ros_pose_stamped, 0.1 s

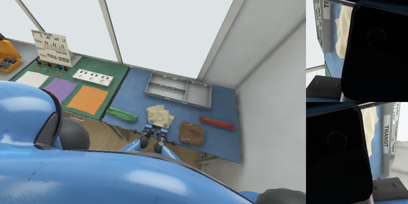R 403 14 23, 82 0 -58, 58 0 82, 3. L 403 128 23, 82 0 -58, -58 0 -82, 4. Base. Camera 95 20 898, 49 15 -86, 29 -96 0
right_pose: {position: {x: 0.4029, y: 0.0144, z: 0.0234}, orientation: {x: 0.627, y: 0.628, z: 0.326, w: 0.326}}
right_gripper: {position: 0.0031}
left_pose: {position: {x: 0.4026, y: 0.1278, z: 0.0232}, orientation: {x: -0.629, y: 0.627, z: -0.325, w: 0.326}}
left_gripper: {position: 0.0038}
base: {forward: 0.0000, left: 0.0000, turn_left: 0.000}

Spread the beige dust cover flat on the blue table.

right_pose: {position: {x: 0.4039, y: 0.0148, z: 0.0241}, orientation: {x: 0.627, y: 0.628, z: 0.325, w: 0.326}}
right_gripper: {position: 0.0061}
left_pose: {position: {x: 0.4037, y: 0.1281, z: 0.0249}, orientation: {x: -0.629, y: 0.627, z: -0.325, w: 0.326}}
left_gripper: {position: 0.0000}
